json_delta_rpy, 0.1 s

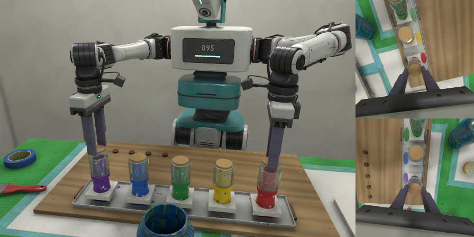R 614 -245 199, 0 0 -100, 100 0 0, 45. L 564 239 197, 0 0 -100, -100 0 0, 45. Base. Camera 1232 147 562, -90 -22 -37, -24 97 0

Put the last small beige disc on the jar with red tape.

{"right": {"position": {"x": 0.0, "y": 0.0, "z": -2.5}, "grip": 0.32}, "left": {"position": {"x": 0.1, "y": 0.1, "z": -2.5}, "grip": 0.32}}
